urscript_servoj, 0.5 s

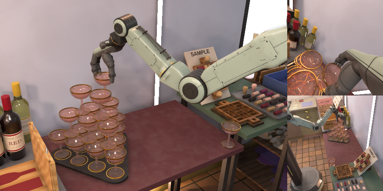R joints -25 42 82 -8 -89 11, 741 299 1114, -1 -1 -100, 98 21 -2, 78, tips 20 8 149, 31 105 150, 8 104 150, -13 51 67. Torso joints 748. Base. Camera -396 780 1638, 77 -46 -45, -50 -86 2
servoj([-0.4372, 0.7333, 1.4338, -0.1386, -1.5503, 0.1837])
rq_move(83)
set_thumb([0.020, 0.008, 0.149])
set_index([0.031, 0.105, 0.150])
set_middle([0.008, 0.104, 0.150])
set_ring([-0.013, 0.051, 0.067])
set_torso([0.748])
set_base([0.000, 0.000, 0.0000])

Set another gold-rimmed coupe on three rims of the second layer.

servoj([-0.4427, 0.7336, 1.3862, -0.1285, -1.4899, 0.1822])
rq_move(117)
set_thumb([0.021, 0.022, 0.148])
set_index([0.030, 0.097, 0.150])
set_middle([0.008, 0.097, 0.149])
